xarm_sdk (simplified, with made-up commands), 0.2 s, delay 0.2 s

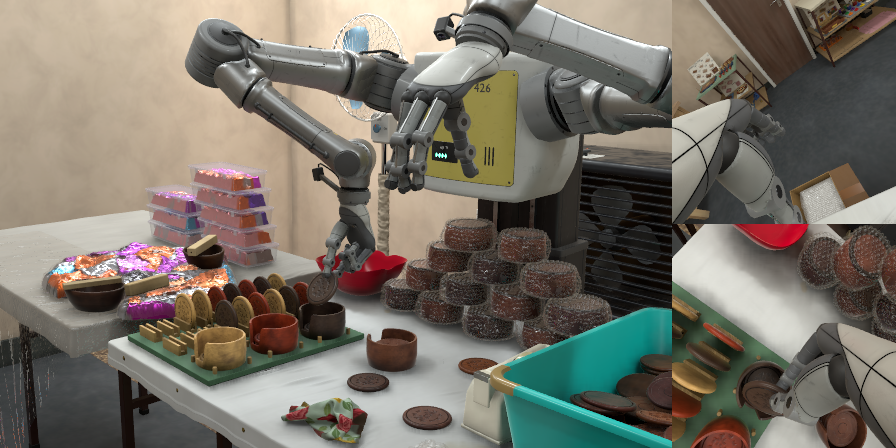R 330 -166 128, 64 -5 -77, -76 6 -64, 0, tips 17 40 134, 18 58 135, 7 49 68, -11 47 60. L 698 364 425, 0 0 -100, -100 0 0, 104, tips 9 10 133, 25 -112 135, 6 -113 135, -11 -113 131. Base. Camera 1422 922 560, -70 -69 -21, -70 71 0
right.set_servo_cartesian([329.7, -165.8, 127.7, -140.0, -0.1, -94.8])
right.set_gripper_position(0)
right.move_thumb(16.9, 40.3, 133.8)
right.move_index(17.6, 58.5, 135.3)
right.move_middle(6.7, 48.5, 67.7)
right.move_ring(-10.7, 47.0, 60.1)
left.set_servo_cartesian([697.8, 364.4, 425.0, 179.9, 0.0, -90.0])
left.set_gripper_position(850)
left.move_thumb(8.8, 10.0, 133.1)
left.move_index(24.9, -112.4, 134.9)
left.move_middle(6.5, -112.6, 135.3)
left.move_ring(-11.3, -113.2, 131.3)
base.move(0.0, 0.0, 0.0)

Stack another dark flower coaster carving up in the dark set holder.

right.set_servo_cartesian([335.3, -166.1, 89.6, -140.0, 0.0, -94.8])
right.move_thumb(16.9, 53.3, 129.2)
right.move_index(19.6, 45.2, 130.1)
right.move_middle(6.7, 48.4, 67.5)
left.set_servo_cartesian([698.0, 364.1, 424.8, 179.9, 0.0, -90.0])
